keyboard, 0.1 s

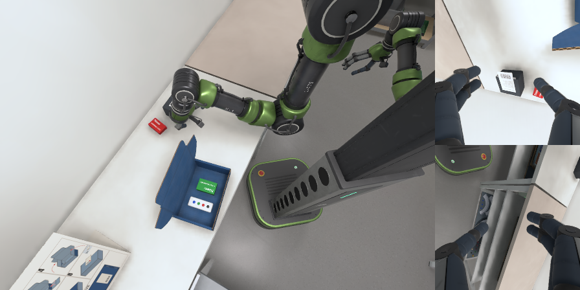R 591 730 720, -59 81 3, -81 -59 -1, 60, tips 0 -39 145, 12 38 147, -12 38 147. L -126 661 438, 11 88 46, -65 41 -64, 84, tips 0 51 146, 12 -50 147, -12 -50 147. Base. Camera 903, -4 91 42, 100 4 0

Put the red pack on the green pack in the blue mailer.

L> a18 f14 w8 k2
